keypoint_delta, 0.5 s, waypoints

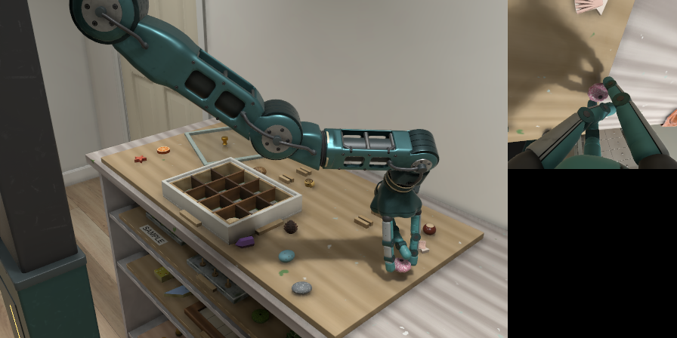R 289 628 858, 8 97 -21, 34 -23 -91, 46, tips 0 33 135, 26 15 164, -26 15 164. Base. Camera 694, 0 45 90, 100 1 0

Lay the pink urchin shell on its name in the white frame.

R500440500504498487494504514t500500500i495497499m505497499
